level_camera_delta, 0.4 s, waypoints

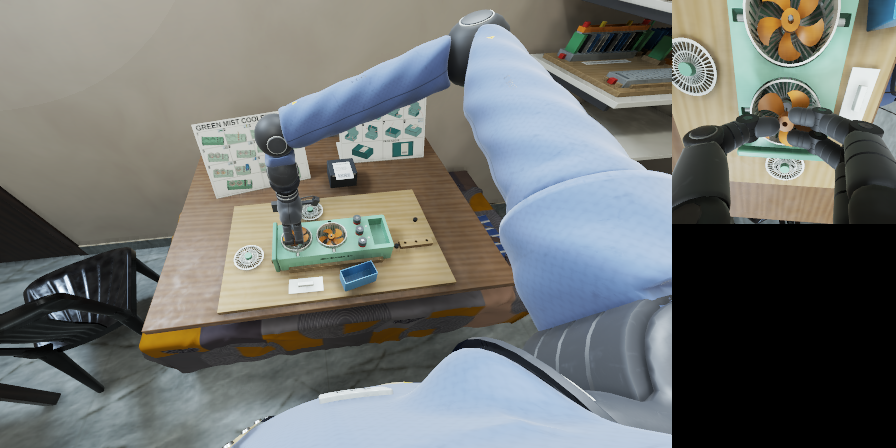R -133 666 518, 0 100 3, 12 4 -99, 8, tips 0 -17 159, 15 14 160, -15 15 160. Base. Head -18 50. Camera 1585, 0 77 64, 100 0 0

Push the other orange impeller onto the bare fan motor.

R500504500500500500492t500503498i500498499m500497499 B500500500 E499500
